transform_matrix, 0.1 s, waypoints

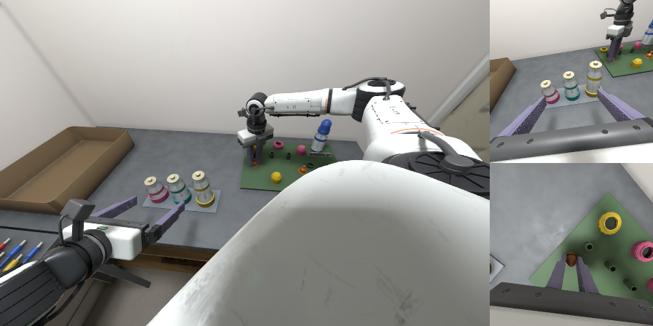R 433 -450 29, 0 0 -100, -31 -95 0, 25. L 458 -65 133, 48 -66 -57, -81 -59 0, 128. Base. Head -47 45. Camera 125 -60 527, 48 -51 -71, -73 -68 0
right matrix: 0.952 -0.307 0.004 0.433 -0.307 -0.952 0.002 -0.450 0.003 -0.003 -1.000 0.029; gripper: 0.025
left matrix: 0.340 -0.807 0.483 0.458 -0.462 -0.591 -0.662 -0.065 0.819 0.002 -0.573 0.133; gripper: 0.128
base: 0.000 0.000 0.000
head: -0.822 0.793

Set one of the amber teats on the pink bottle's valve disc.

right matrix: 0.951 -0.309 0.005 0.449 -0.309 -0.951 0.007 -0.415 0.003 -0.008 -1.000 0.056; gripper: 0.023
left matrix: 0.340 -0.807 0.483 0.458 -0.461 -0.591 -0.662 -0.065 0.820 0.002 -0.573 0.132
head: -0.820 0.793
